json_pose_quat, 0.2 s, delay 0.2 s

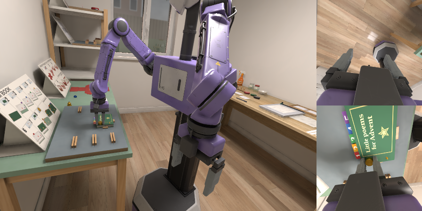R 418 -241 816, 0 0 -100, -95 32 0, 23. L 426 418 996, 0 0 -100, 0 -100 0, 94. Base. Camera 704 587 1294, -60 -70 -38, -78 62 10
{"right": {"position": [0.418, -0.241, 0.816], "rotation": [0.001, -0.581, 0.814, 0.002], "gripper": 0.023}, "left": {"position": [0.426, 0.418, 0.996], "rotation": [0.000, -1.000, 0.000, 0.000], "gripper": 0.094}, "base": [0.000, 0.000, 0.000]}

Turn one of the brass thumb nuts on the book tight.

{"right": {"rotation": [-0.001, -0.361, 0.932, 0.000], "gripper": 0.033}}
